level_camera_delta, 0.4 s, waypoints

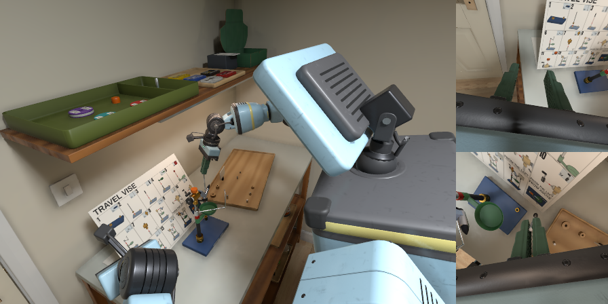R -120 552 860, -28 95 -12, -40 0 92, 5. L -249 464 355, -56 62 55, 70 0 71, 40. Base. Camera 782, -2 48 88, 100 4 0

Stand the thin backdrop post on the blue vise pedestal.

R489499456500486500496 L500500500 B500500500
